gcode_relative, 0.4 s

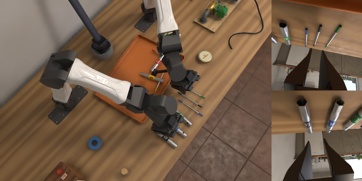R 495 -136 63, 68 5 -73, -15 99 -6, 32. L 440 47 55, 64 2 -76, -4 100 -1, 22. Camera 583 -318 947, -31 25 -92, 77 64 -9

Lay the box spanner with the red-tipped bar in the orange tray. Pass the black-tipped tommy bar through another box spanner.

T1 G91 G1 X17.1 Y-19.1 Z-6.6 A3.3 B3.6 C-8.0 S31.5
T2 G91 G1 X-1.9 Y0.7 Z-2.3 A0.5 B0.6 C0.2 S22.3
